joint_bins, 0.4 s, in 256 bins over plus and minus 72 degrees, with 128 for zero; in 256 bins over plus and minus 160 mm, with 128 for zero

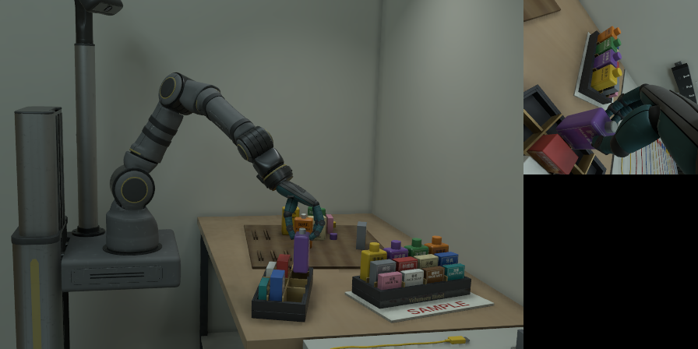R joints -7 23 -64 104 55 33 -73, 412 -349 134, -7 -25 -97, 95 -32 2, 26, tips 13 20 104, 18 59 105, 3 59 105. Torso joints 517. Base. Camera 70 -1605 470, 19 97 -16, 98 -19 2

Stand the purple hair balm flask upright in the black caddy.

131 128 131 130 131 127 124 37 128 128 128 128 128 128 128 128 128 128 128 128 128
